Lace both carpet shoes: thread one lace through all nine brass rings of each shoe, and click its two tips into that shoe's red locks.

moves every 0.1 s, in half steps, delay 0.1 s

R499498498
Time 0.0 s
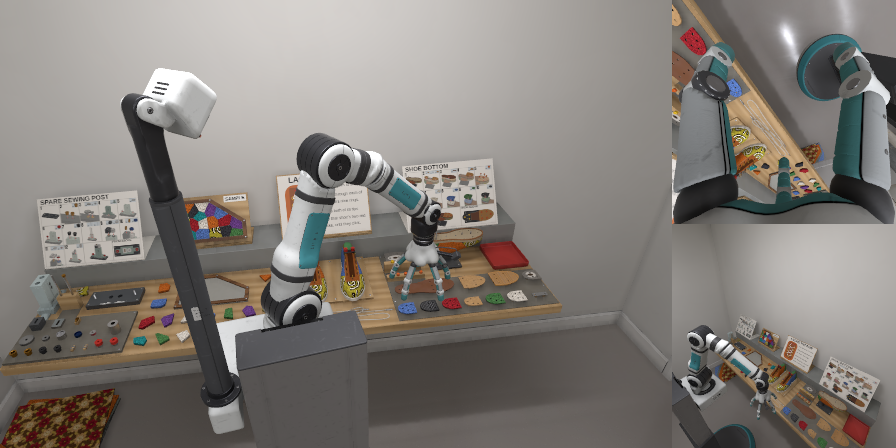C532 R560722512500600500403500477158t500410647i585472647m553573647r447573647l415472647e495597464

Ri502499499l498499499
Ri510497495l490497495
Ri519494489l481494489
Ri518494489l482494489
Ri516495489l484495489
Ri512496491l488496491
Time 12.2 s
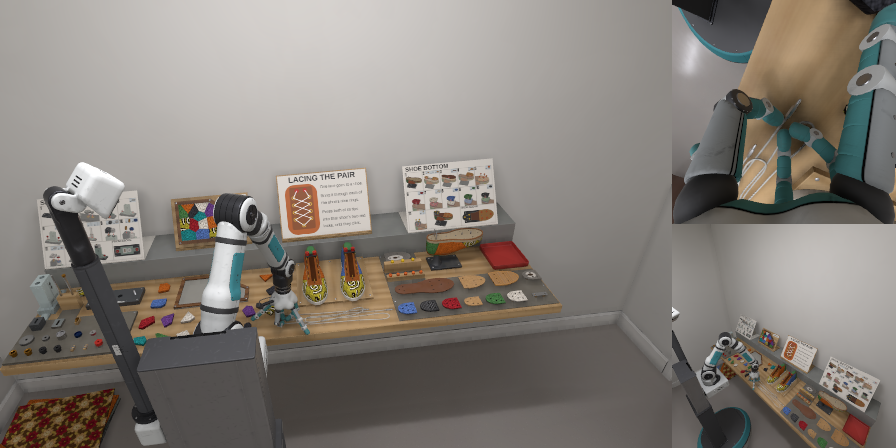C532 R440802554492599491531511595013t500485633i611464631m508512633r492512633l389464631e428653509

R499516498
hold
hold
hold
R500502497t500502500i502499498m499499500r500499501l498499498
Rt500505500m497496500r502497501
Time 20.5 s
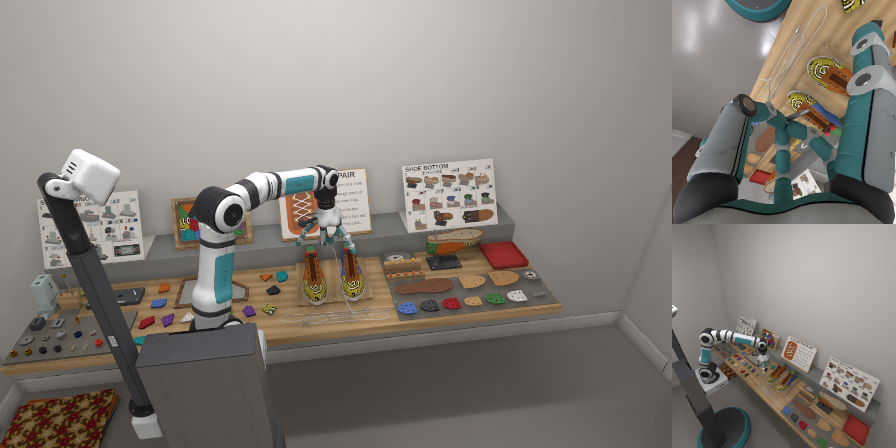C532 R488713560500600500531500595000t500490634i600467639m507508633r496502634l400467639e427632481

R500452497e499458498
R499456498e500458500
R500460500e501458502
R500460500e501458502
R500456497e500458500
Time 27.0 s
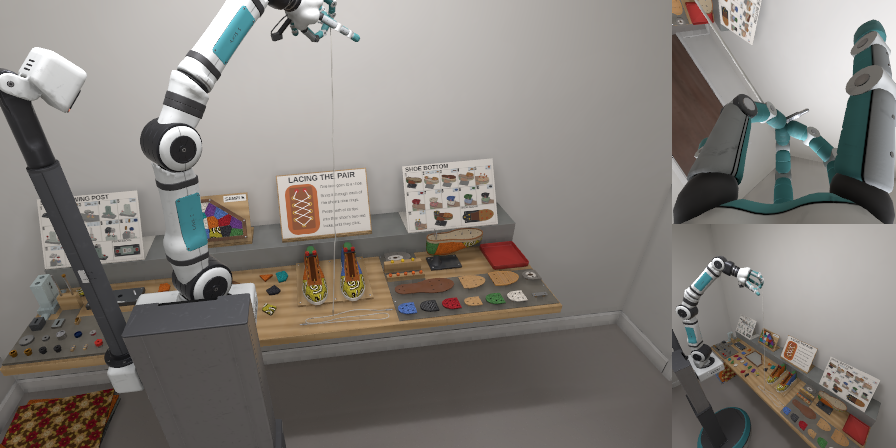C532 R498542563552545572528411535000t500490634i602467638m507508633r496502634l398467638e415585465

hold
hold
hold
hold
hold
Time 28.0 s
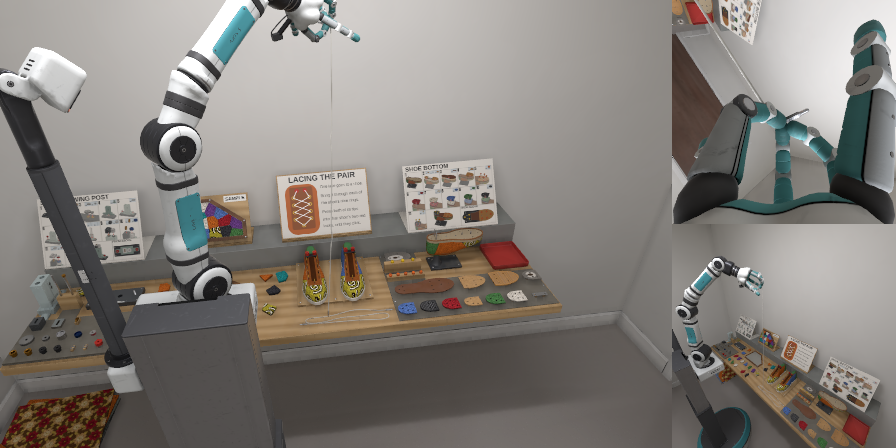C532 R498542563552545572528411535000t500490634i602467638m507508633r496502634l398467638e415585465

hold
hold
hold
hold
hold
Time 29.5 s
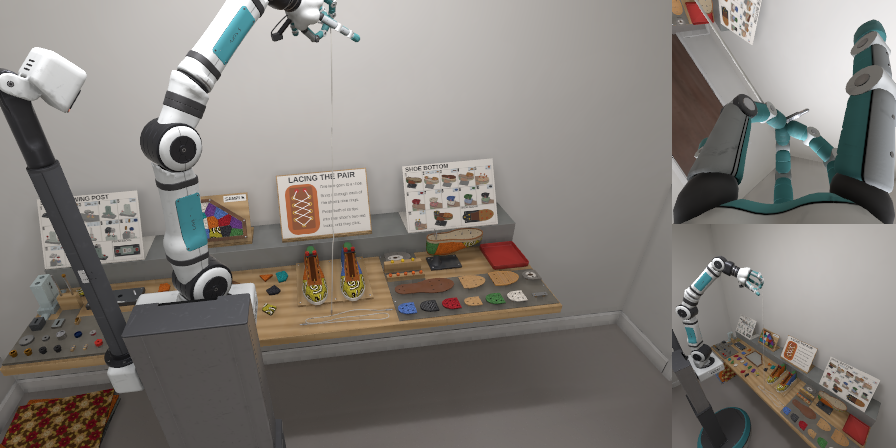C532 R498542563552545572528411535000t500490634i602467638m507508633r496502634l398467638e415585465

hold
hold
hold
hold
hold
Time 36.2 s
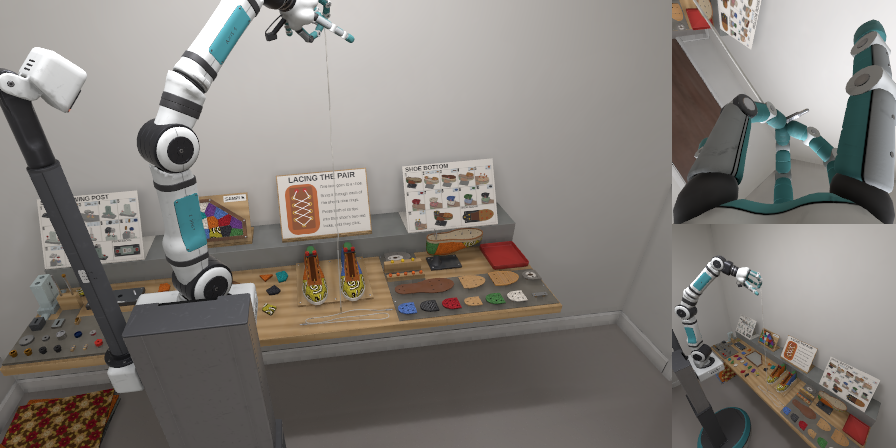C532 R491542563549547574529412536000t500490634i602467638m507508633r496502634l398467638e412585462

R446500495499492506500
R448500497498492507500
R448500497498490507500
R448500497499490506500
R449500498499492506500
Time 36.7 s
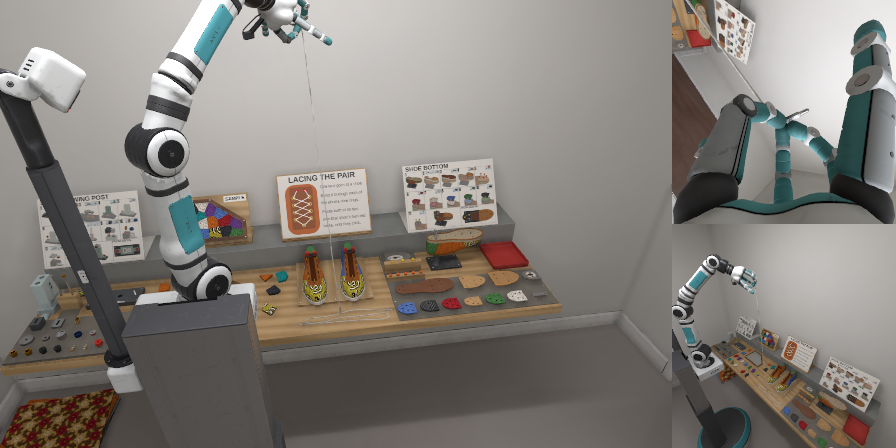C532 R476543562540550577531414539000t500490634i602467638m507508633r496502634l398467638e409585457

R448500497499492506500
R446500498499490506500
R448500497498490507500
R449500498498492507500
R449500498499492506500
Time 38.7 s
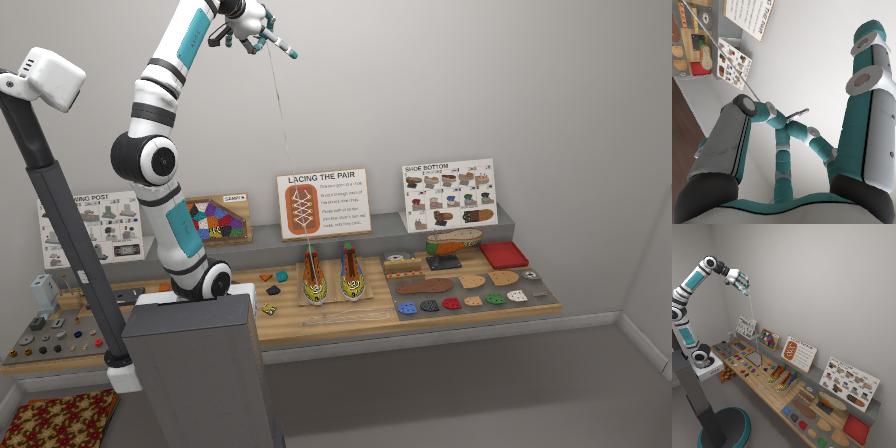C532 R457552562528559576532420550000t500490634i602467638m507508633r496502634l398467638e406586451

R568562506485502497500
R569566505485500497500
R571568504485500497500
R569566505483502498500
R569566505483502498500
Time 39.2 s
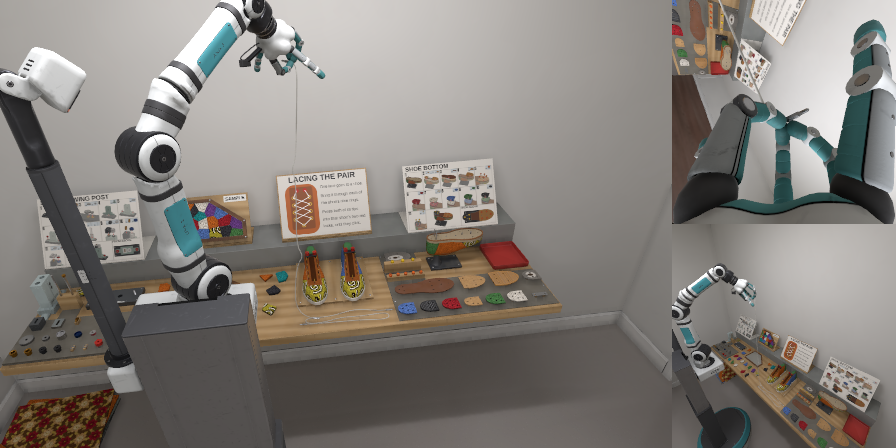C532 R474567563529567568531426560000t500490634i602467638m507508633r496502634l398467638e407585455

R569566505485500497500i499501500l501500501
R569566505485500497500i499501501l502500501
R568566504485502497500i498501501r503498498l503501502
R568566504485502497500t500505497i497501502l504501502
R566566505485500497500l503501502
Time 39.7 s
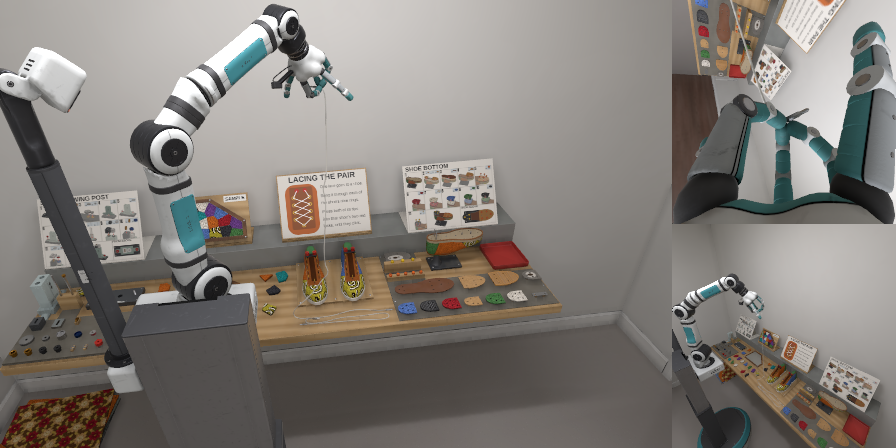C532 R492586564531576557530435570000t500490634i601468639m507508633r496502634l400468639e412585462

R568566506483500498500i497501502l503501502
R569566505483500498500i498500501l501500501
R568566504485502497500t500503497i501500499r503498499l499499499
R565564503485502497500i503499498l497499498
R558556504487500497500l497499498
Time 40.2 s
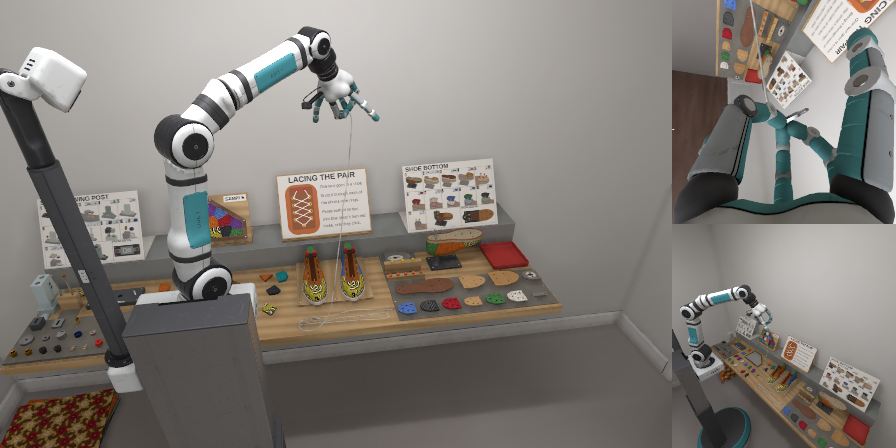C532 R511604565532583545529446579000t500491634i597469641m507508633r496503634l403468641e421585470

R549548503490500498500i503499498l497499498
R537536501492500499500
R523524499493500498500
R510510500
hold
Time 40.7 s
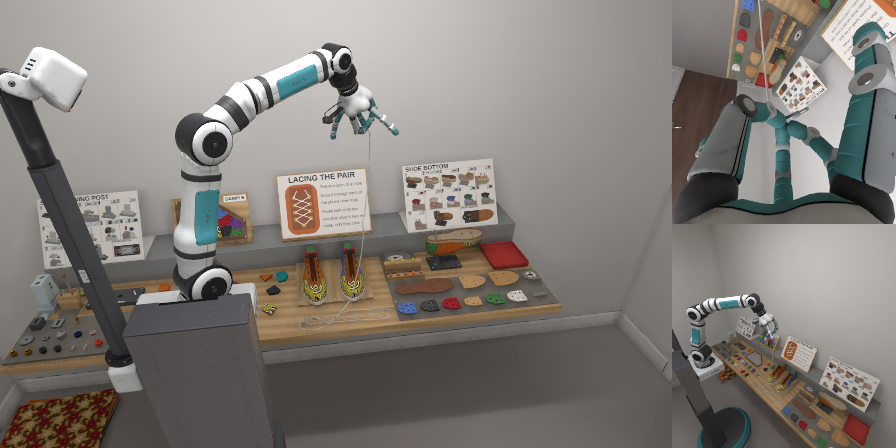C532 R523617566534587536528454584000t500490634i601467638m507508633r497502635l399467639e429587477

Rl499500500
hold
hold
hold
Rl500500499
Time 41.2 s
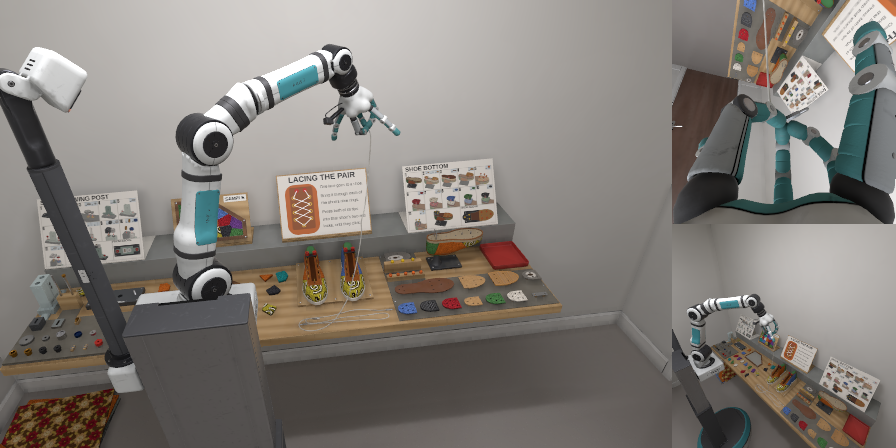C532 R523616566534587537528454584000t500490634i601467638m507508633r497502635l398467638e428587477

Rl499500499
Rl500500499
hold
hold
hold
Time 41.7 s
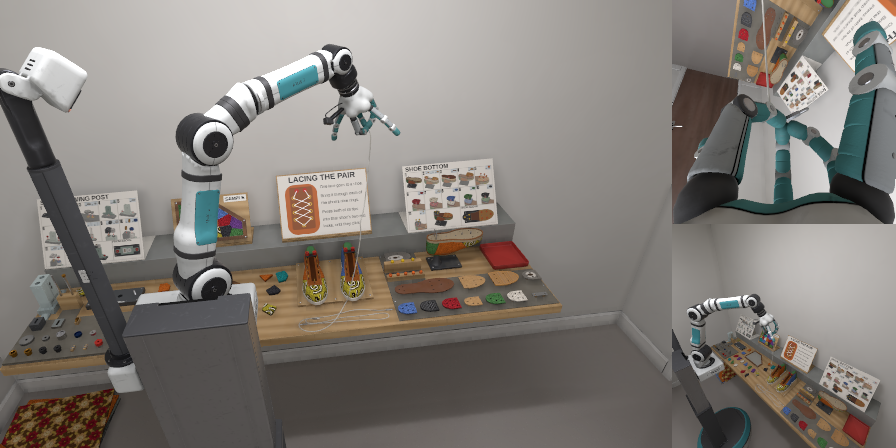C532 R523616566534587537528454584000t500490634i601467638m507508633r497502635l399467638e428587477

hold
hold
hold
Rl500500501
hold
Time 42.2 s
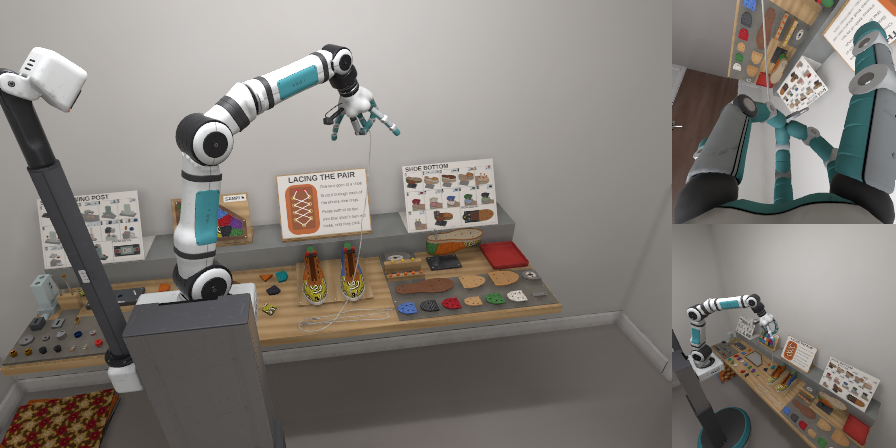C532 R523616566534587537528454584000t500490634i601467638m507508633r497502635l399467638e428587477

hold
hold
hold
hold
hold
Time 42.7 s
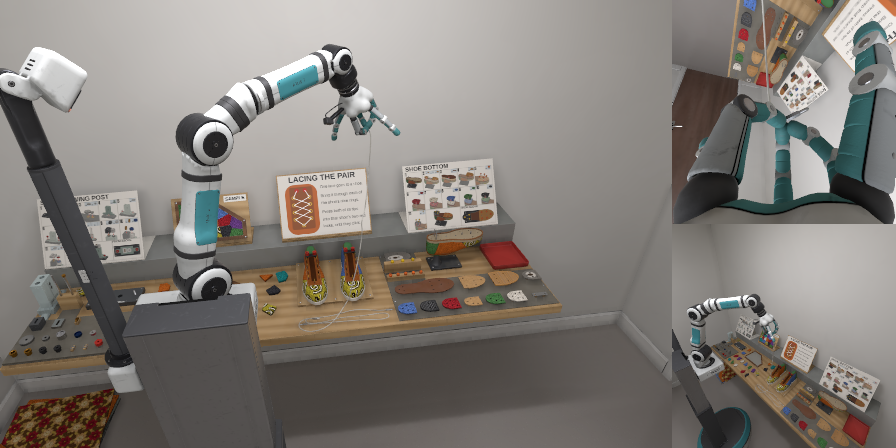C532 R523616566534587537528454584000t500490634i601467638m507508633r497502635l399467638e428587477

hold
hold
hold
hold
hold
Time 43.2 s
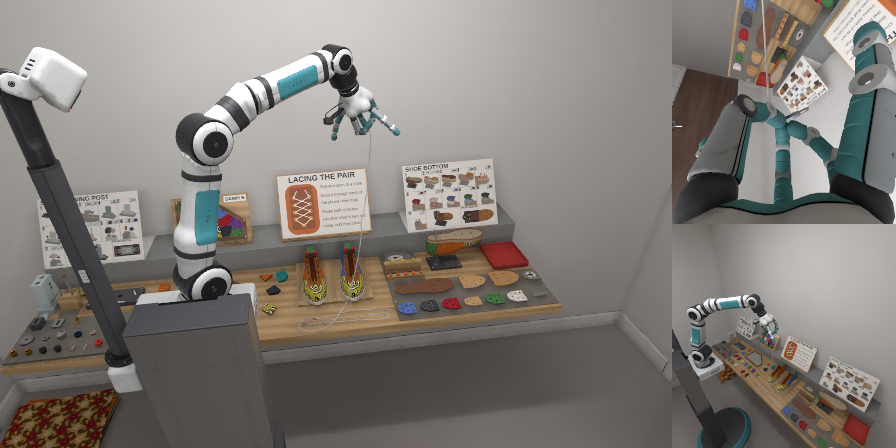C532 R523616566534587537528454584000t500490634i601467638m507508633r497502635l399467639e428587477

hold
hold
hold
hold
hold
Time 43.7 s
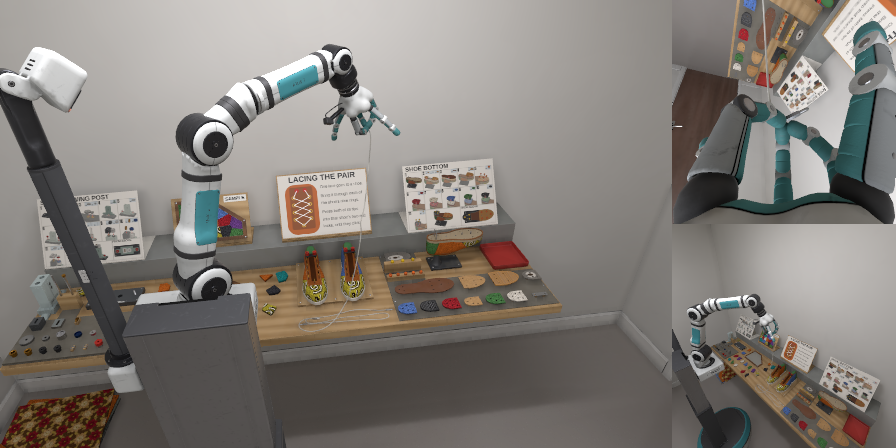C532 R523616566534587537528454584000t500490634i601467638m507508633r497502635l399467639e428587477

hold
hold
hold
hold
hold
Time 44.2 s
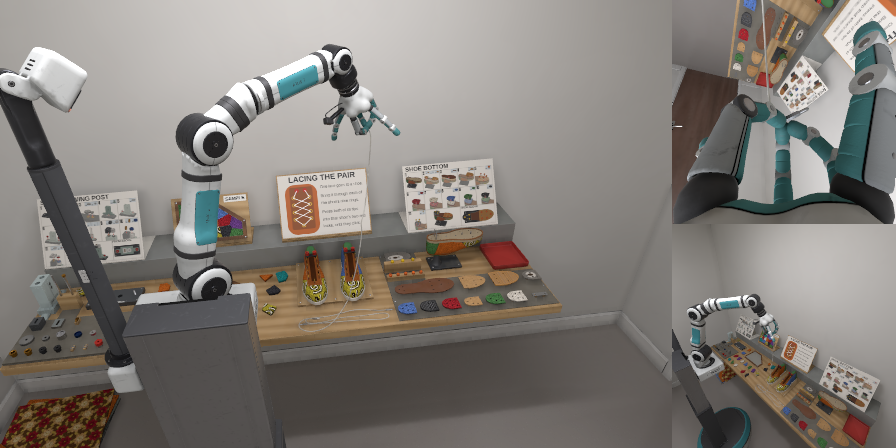C532 R523616566534587537528454584000t500490634i601467638m507508633r497502635l399467639e428587477

hold
R490490498503500500500
R479478494506500501500
R465464492508500501500
R452452493508500501500
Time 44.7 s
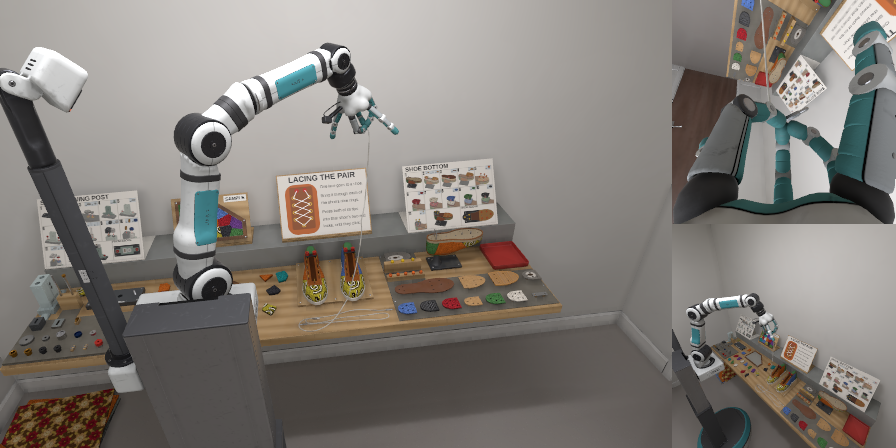C532 R520614565534586539528451583000t500490634i601467638m507508633r497502635l399467639e426586474

R443440490511502501500
R436434488514502501500
R433432488516500500500
R434432490516500500500
R434432490514500501500
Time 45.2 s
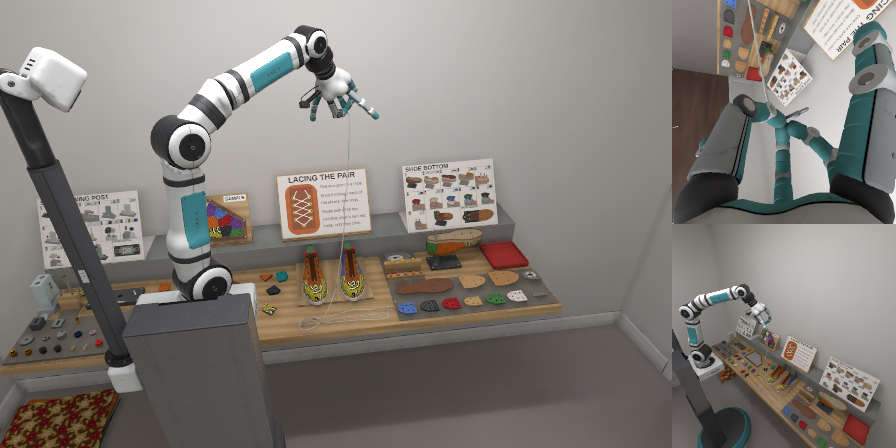C532 R506599564534581547529443577000t500490634i601467638m507508633r497502635l399467639e417585467

R435432491514500501500
R435434491514500501500
R435434491514500501500
R434432490514500501500
R435432491517500502500
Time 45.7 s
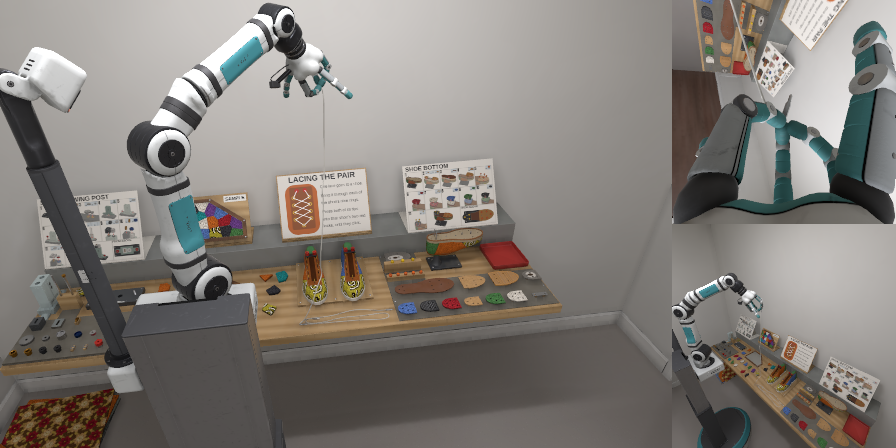C532 R488581562534574558530433568000t500490634i601467638m507508633r497502635l399467639e409585459

R438432491517500502500
R440434493514500501500
R448436494514500501500t500504496r503499498
R456442497515500503500l501500500
R465446498515500503500i499500501
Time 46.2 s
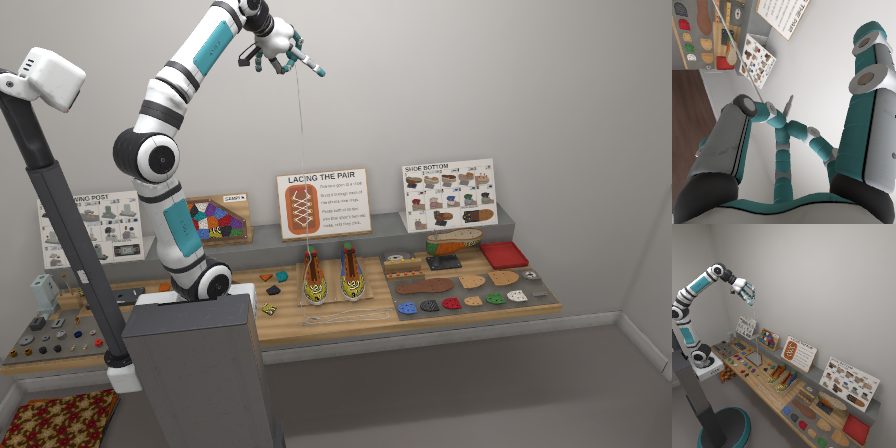C532 R470561560534565568531424557000t500490634i601467638m507508633r497502635l399467639e406586452

R469448500515498503500l501500501
R472450500515498503500t500505496i498500501l501500501
R472454500514498501500i498501501l502501501
R467462501513498503500i498501501r503498498l501501501
R463472502508496504500l502501501
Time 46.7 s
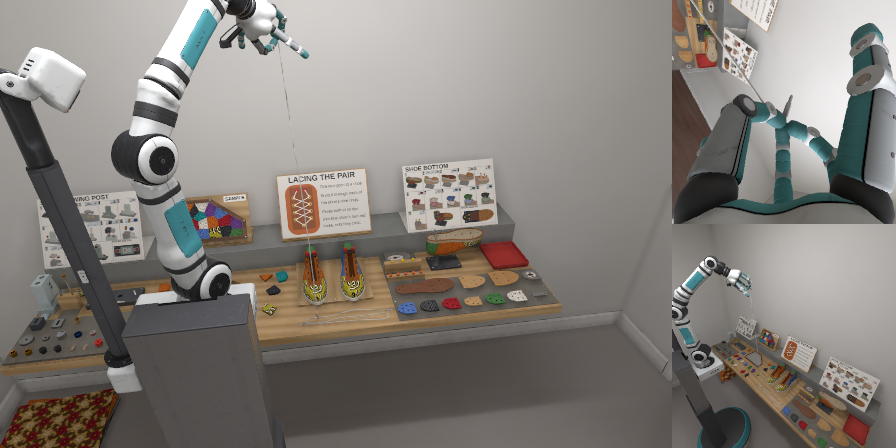C532 R461548560532556577532418547000t500490634i599468640m507508633r497502634l401468640e406586451

R460484502504494505500i499500501m496497497
R459494503502492506500i498500501
R459500503499492506500i498501501l501500501
R457500502497492505500i498501501l501500501
R457500502497492505500l502501501
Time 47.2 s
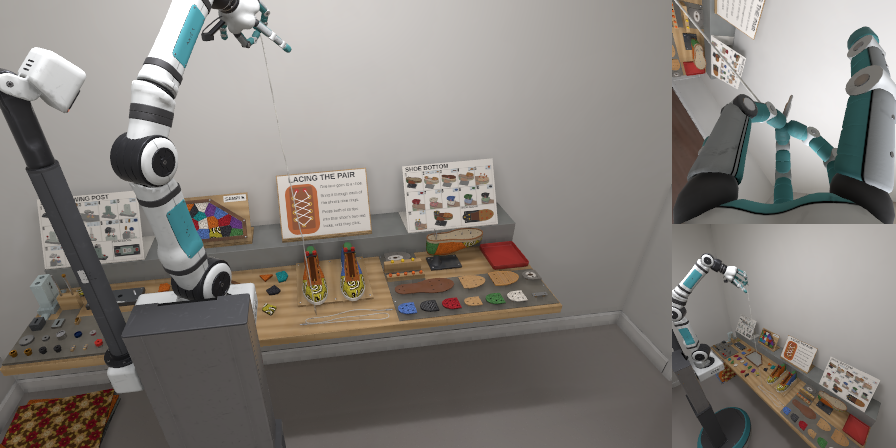C532 R449545561525555579533418547000t500490634i596469641m507508633r497502634l403468641e407586449

R459500503497492505500i499500501
R466500502499492506500i498501501
R473500502504494505500l502500501
R484500500t500506496i498501501r504498497
R497500500501498502500i498500501
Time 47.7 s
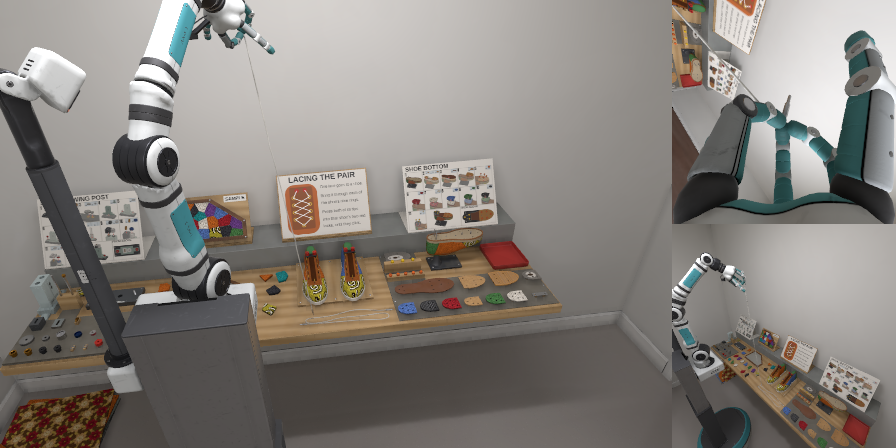C532 R440545562518556581533419549000t500490634i594470642m507508633r497502634l405469642e408586448

Rl502501501
R504500502i498500501m496496497r504497497
Ri498501501l502501501
Rt500506495l502501501
R503500500i498501501
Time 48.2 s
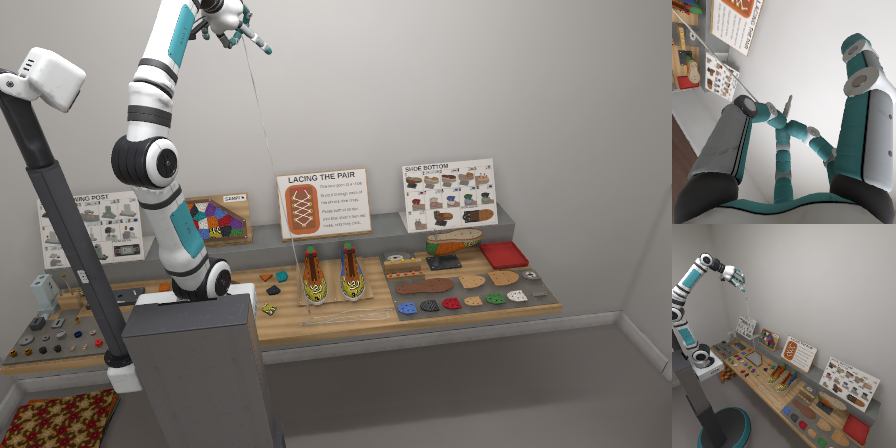C532 R439545561517556581534419549000t500491634i592470643m507508633r497503635l408470643e408586447

R504500502l502501501
Ri498501501
Rl502500501
hold
R503500500
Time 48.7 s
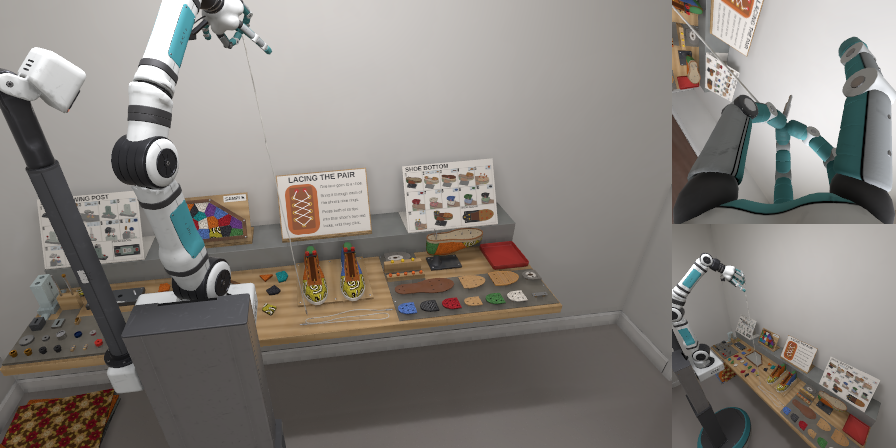C532 R439545562517556581534419549000t500491634i590471645m507508634r497503635l410471645e408586447

hold
hold
hold
hold
hold
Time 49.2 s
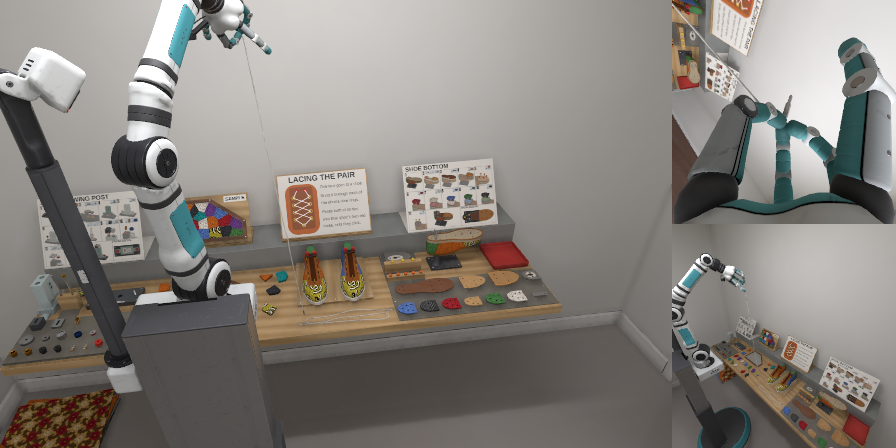C532 R439545562517556581534419549000t500491634i590471645m507508634r497503635l411471645e408586447

hold
hold
hold
hold
hold
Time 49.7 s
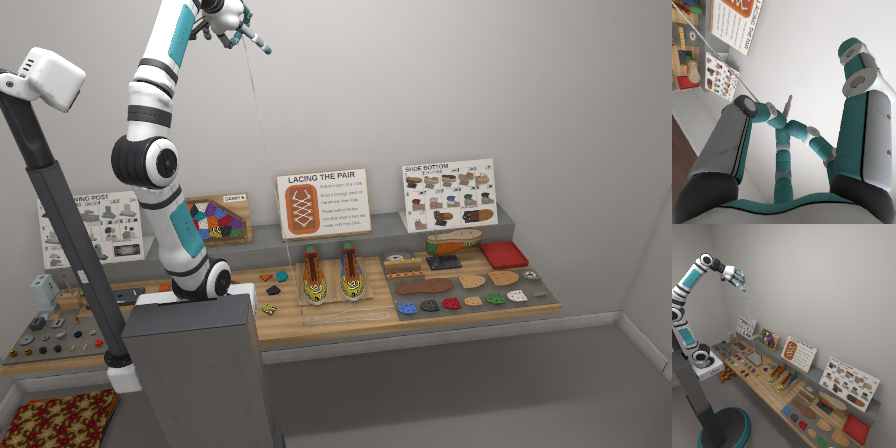C532 R439545562517556581534419549000t500491634i590471645m507508634r497503635l411471645e408586447

hold
hold
hold
hold
hold
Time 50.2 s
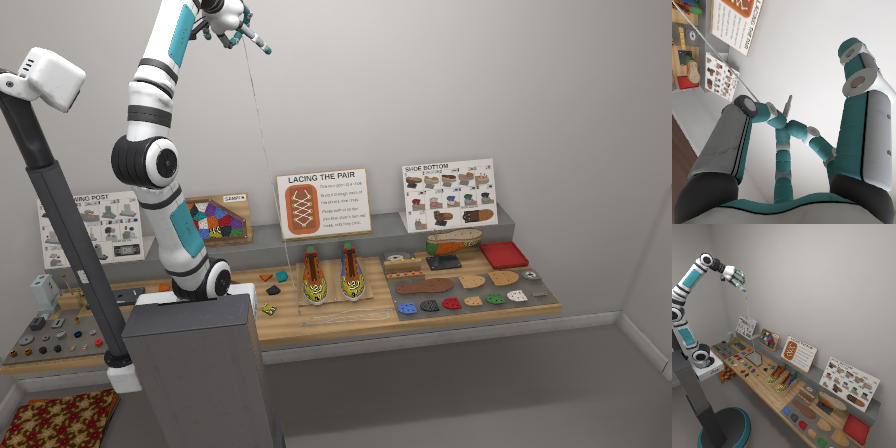C532 R439545562517556581534419549000t500491634i590471645m507508634r497503635l411471645e408586447

hold
hold
hold
hold
hold
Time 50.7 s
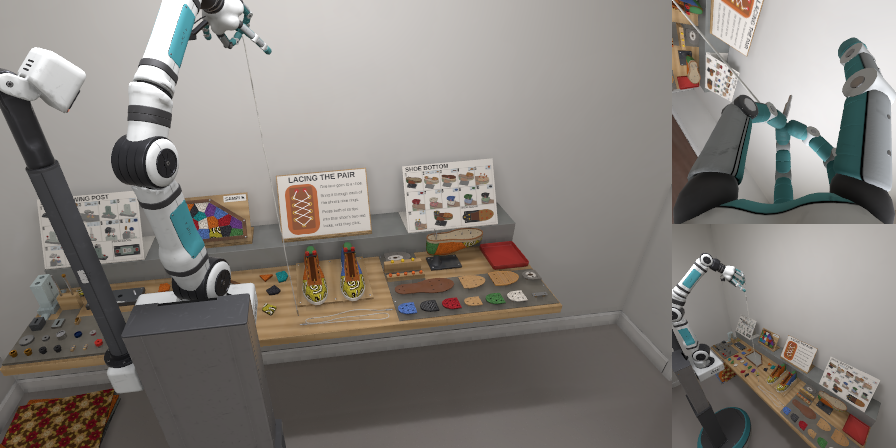C532 R439545562517556581534419549000t500491634i590471645m507508634r497503635l411471645e408586447

hold
hold
hold
hold
hold
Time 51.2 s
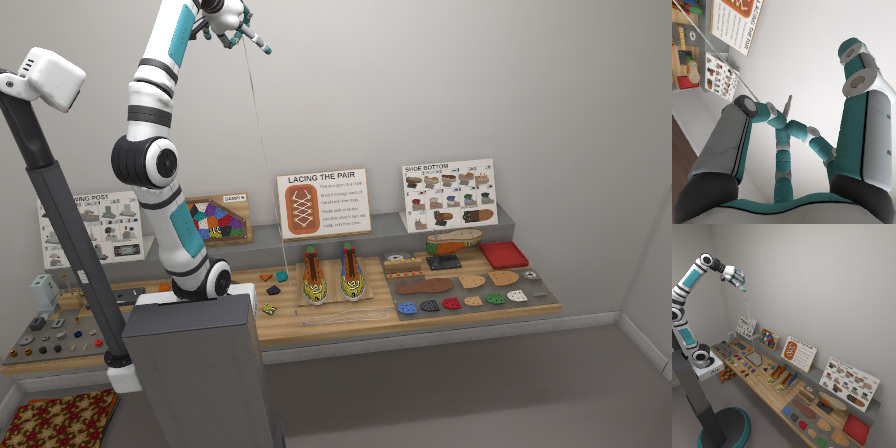C532 R439545562517556581534419549000t500491634i590471645m507508634r497503635l411471645e408586447

hold
hold
hold
hold
hold
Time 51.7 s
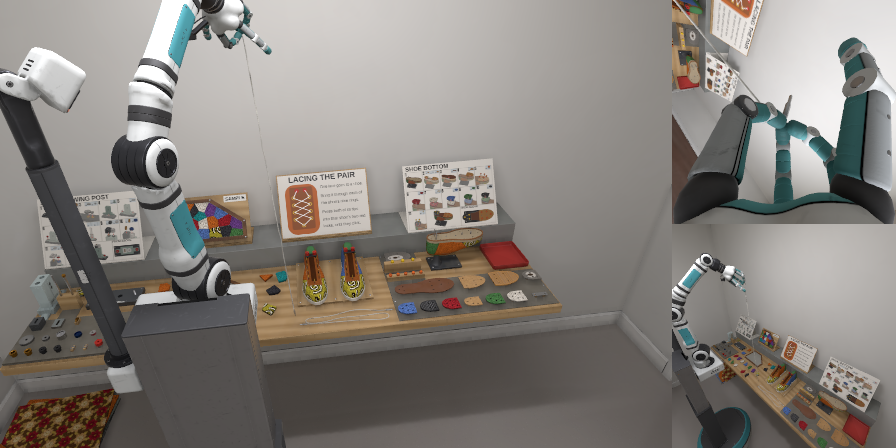C532 R439545562517556581534419549000t500491634i590471645m507508634r497503635l411471645e408586447

hold
hold
hold
hold
hold
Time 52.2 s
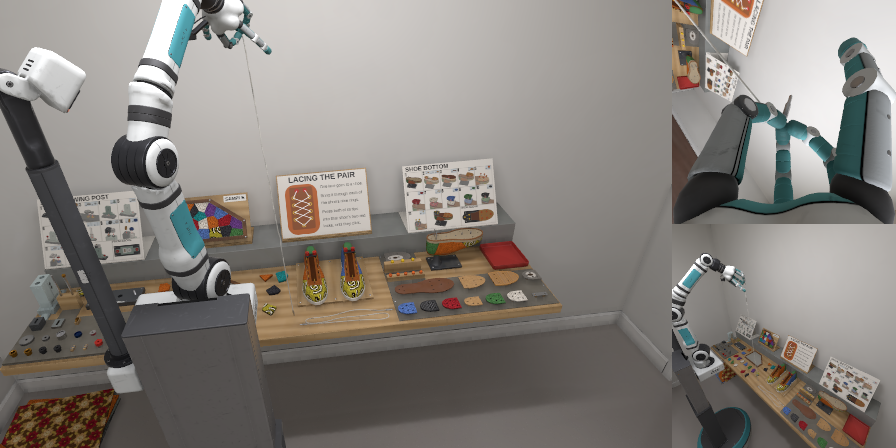C532 R439545562517556581534419549000t500491634i590471645m507508634r497503635l411471645e408586447

hold
hold
hold
hold
hold
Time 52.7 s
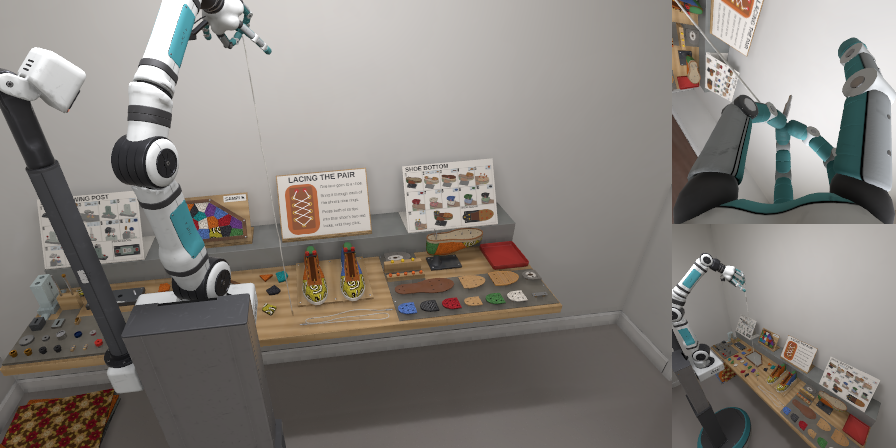C532 R439545562517556581534419549000t500491634i590471645m507508634r497503635l411471645e408586447

hold
hold
hold
hold
hold
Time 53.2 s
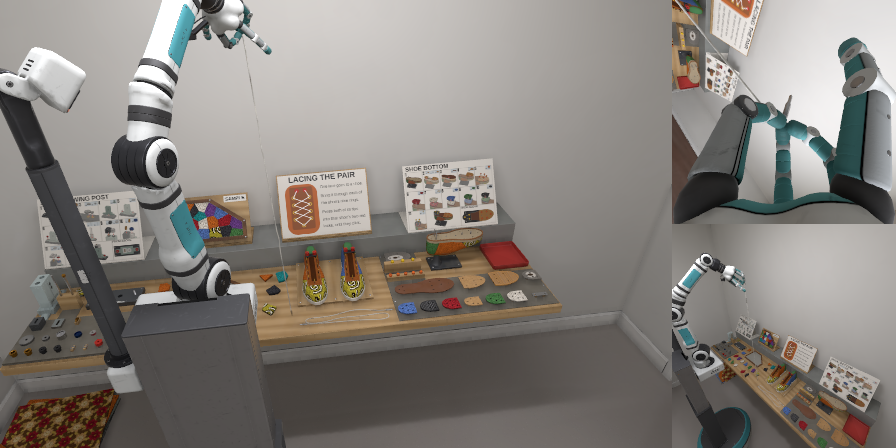C532 R439545562517556581534419549000t500491634i590471645m507508634r497503635l411471645e408586447

hold
hold
hold
hold
hold
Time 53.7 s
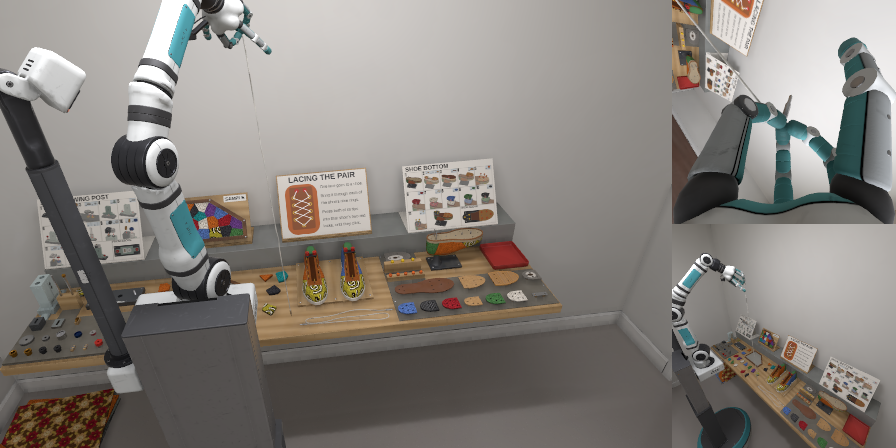C532 R439545562517556581534419549000t500491634i590471645m507508634r497503635l411471645e408586447

hold
hold
hold
hold
hold
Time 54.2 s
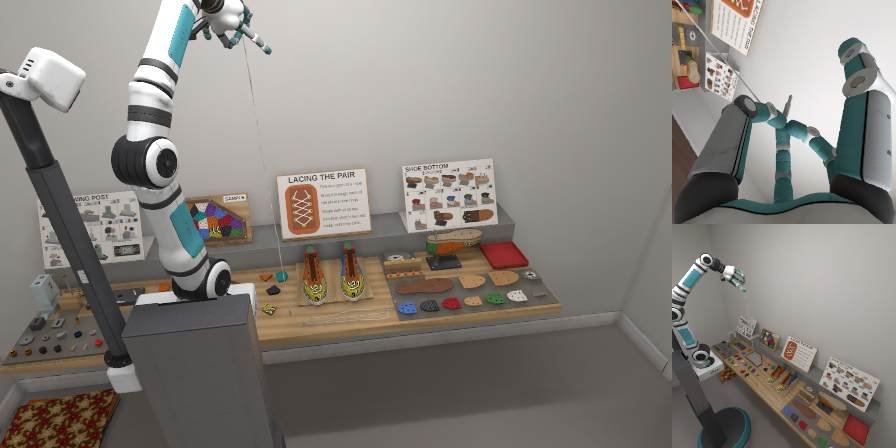C532 R439545562517556581534419549000t500491634i590471645m507508634r497503635l411471645e408586447

hold
hold
hold
hold
hold
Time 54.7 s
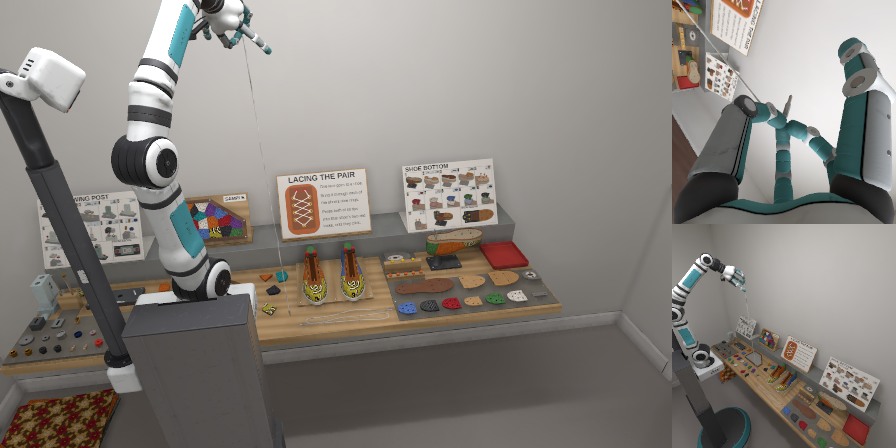C532 R439545562517556581534419549000t500491634i590471645m507508634r497503635l411471645e408586447

hold
hold
hold
R515502503497502500500
R529506504495504497500
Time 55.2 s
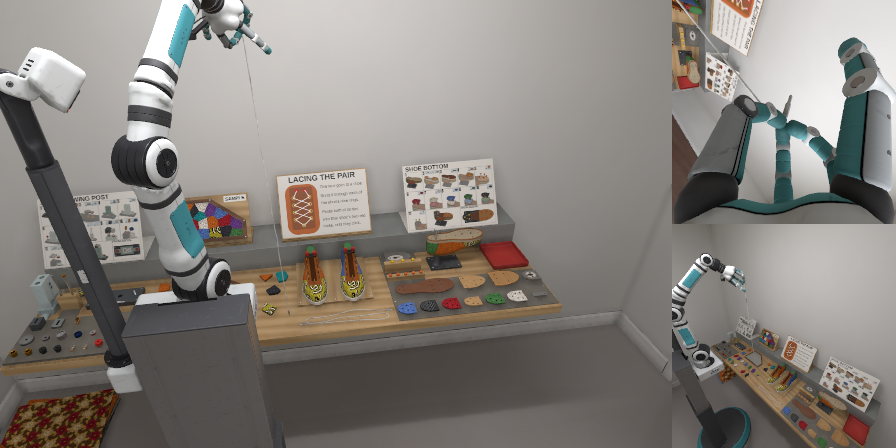C532 R440545562518557580534420549000t500491634i590471645m507508634r497503635l411471645e408586448

R541510505496506495500
R546512506501506494500
R548514504501508494500
R548512504498508494500
R549512506498506494500
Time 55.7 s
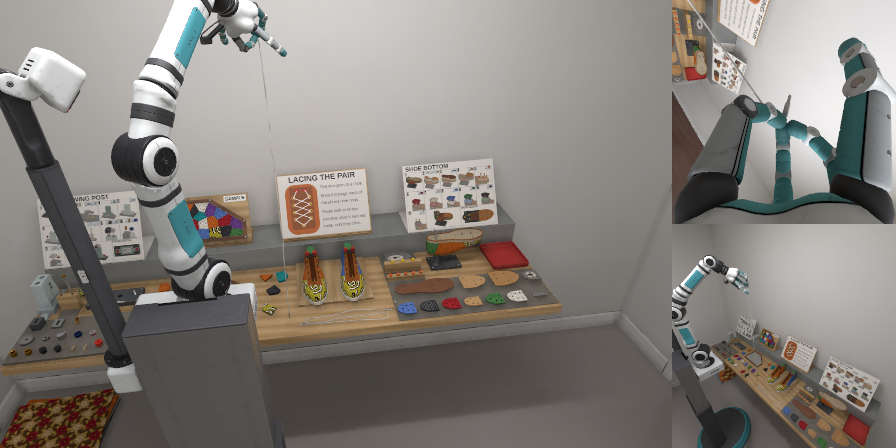C532 R450548563525557578533419549000t500491634i590471645m507508634r497503635l411471645e407586449

R550514508498506494500
R553514508496508495500
R555512507496508495500
R558512507496506495500
R560514507495506494500
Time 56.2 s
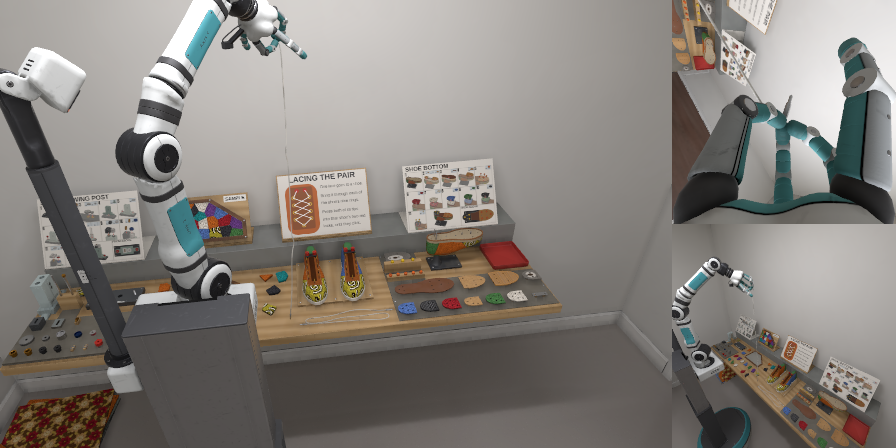C532 R466552565532558575532419549000t500491634i590471645m507508634r497503635l411471645e408585455

R563514507495506494500
R562514509495506494500
R560514507495506494500
R560514507495506494500
R560514507498506494500
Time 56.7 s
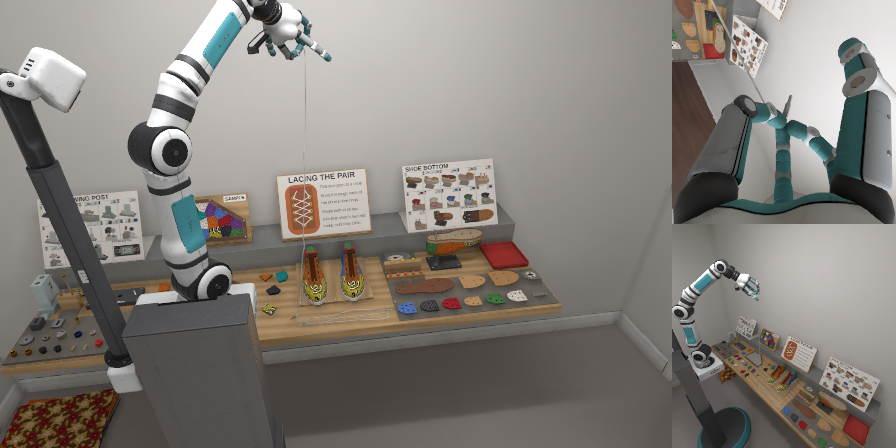C532 R482556567539560570530420552000t500491634i590471645m507508634r497503635l411471645e412585461

R560516507496506495500
R558520507493506495500
R557524510493504495500
R555530507493502495500
R551536505492502496500
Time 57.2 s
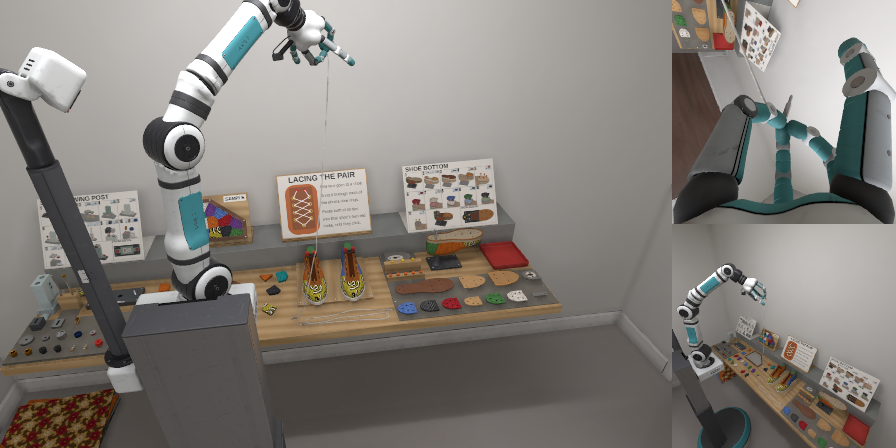C532 R496562569544562566529421555000t500491634i590471645m507508634r497503635l411471645e416585466

R548540504490502498500
R546542506489500499500
R546544506490500500500
R548544504490500500500
R546544506489500499500
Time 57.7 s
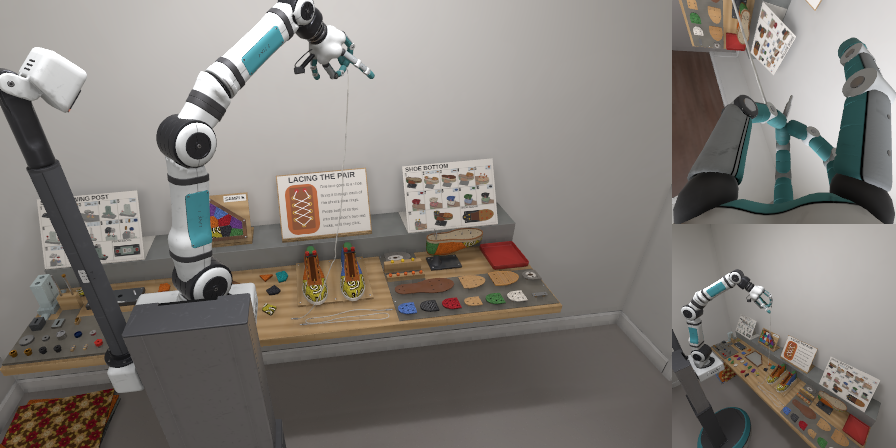C532 R511574570544567559528427562000t500491634i590471645m507508634r497503635l411471645e422586472

R546542506490500498500
R545542504492500499500
R545542504490500500500
R545542504489500499500
R546542506489500499500
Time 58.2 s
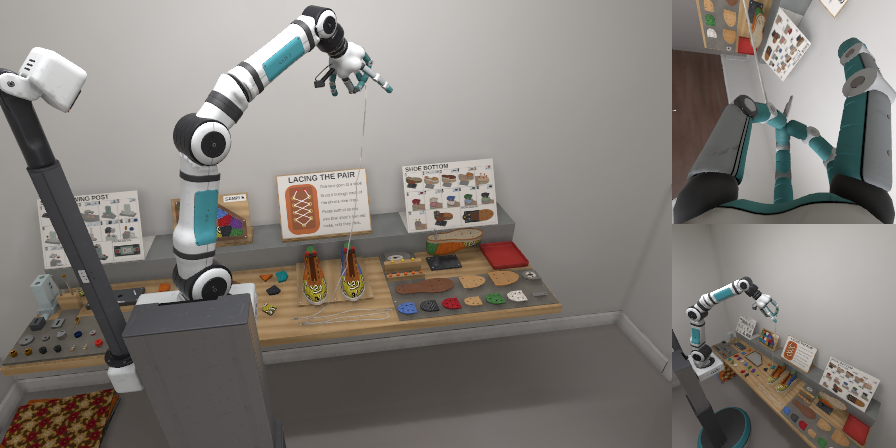C532 R523586572545573552528433569000t500491634i590471645m507508634r497503635l411471645e429588478

R545544504490500500500
R542546504490498500500
R535548505490498500500
R528552503488498502500
R517558502488498505500
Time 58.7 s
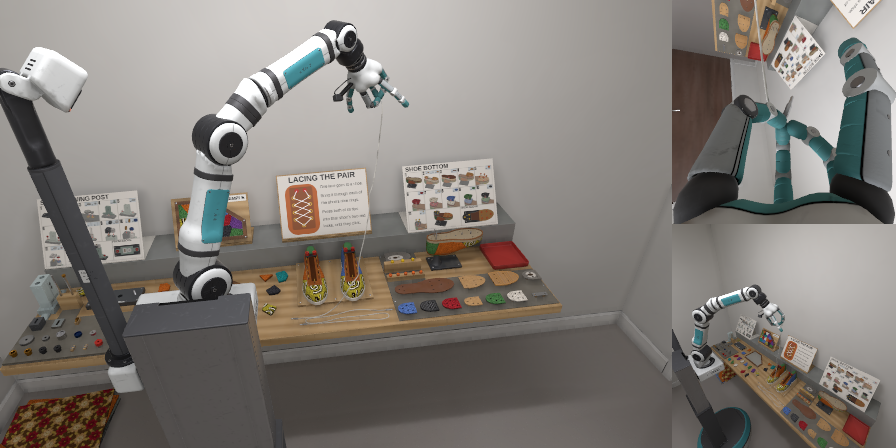C532 R534600573543578545527441576000t500491634i590471645m507508634r497503635l411471645e436590483

R508560501489496506500
R506560501489496506500
R506558501488498507500
R506546501489498506500
R503532500493498504500
